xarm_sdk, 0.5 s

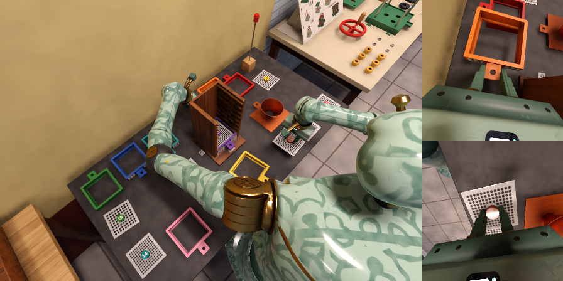R 447 18 67, -1 0 -100, 59 81 0, 26. L 613 419 71, 47 -43 -77, -68 -74 0, 31. Base. Camera -30 300 895, 47 6 -88, 10 -100 -1
right.set_servo_cartesian([447.5, 18.1, 66.7, -179.7, -0.2, 143.7])
right.set_gripper_position(204)
left.set_servo_cartesian([612.9, 418.9, 71.0, -179.6, -39.6, -42.9])
left.set_gripper_position(239)
base.move(0.0, 0.0, 0.0)

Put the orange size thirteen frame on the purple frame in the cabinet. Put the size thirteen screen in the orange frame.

right.set_servo_cartesian([413.3, 17.6, 100.5, -179.7, -0.3, 143.7])
right.set_gripper_position(103)
left.set_servo_cartesian([628.8, 397.2, 178.3, -183.0, -39.8, -41.2])
left.set_gripper_position(121)
